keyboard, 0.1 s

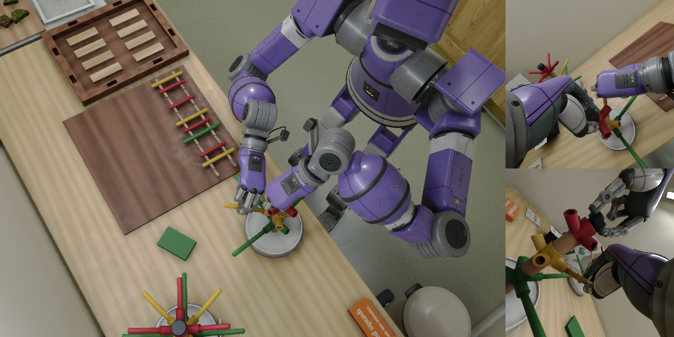R 46 1090 374, -31 81 -50, 14 -48 -87, 5, tips 13 36 124, 23 56 125, 5 57 125, -10 42 56. L 130 1005 370, 12 99 11, 87 -16 47, 23, tips 14 -23 124, 23 -60 125, 6 -63 125, -10 -43 55. Base. Camera 1266, 6 92 40, 100 -6 0

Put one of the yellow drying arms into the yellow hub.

R> x5 thumb -2 -10 5 index 1 5 3 middle 0 5 3 L> x15
